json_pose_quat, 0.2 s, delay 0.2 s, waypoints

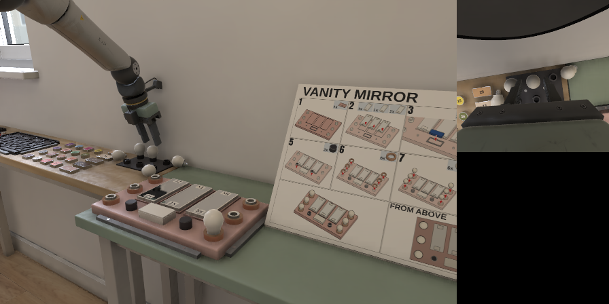R 384 620 794, 22 23 -95, 72 -70 0, 44. Base. Camera 489 -390 1061, 12 95 -30, 99 -13 -1
{"arm": {"position": [0.384, 0.620, 0.794], "rotation": [0.064, -0.909, -0.385, -0.146], "gripper": 0.044}, "base": [0.000, 0.000, 0.000]}

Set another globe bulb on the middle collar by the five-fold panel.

{"arm": {"position": [0.384, 0.620, 0.760], "rotation": [0.064, -0.913, -0.377, -0.144]}, "base": [0.000, 0.000, 0.001]}
